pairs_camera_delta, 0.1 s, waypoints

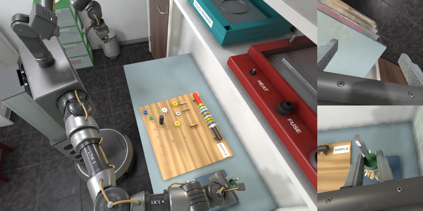R 305 319 722, 68 9 72, 42 76 -49, 23. L -327 -366 1056, -1 55 83, -54 -71 46, 110. Base. Camera 1017, 1 -55 -83

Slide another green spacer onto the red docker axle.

R: position x=+0 y=+2 z=+3 rotation rx=+0.0 ry=+0.1 rz=+0.0 grip=+17 | L: position x=+1 y=+0 z=+1 | base forward=+0 left=+0 turn_left=-0.1
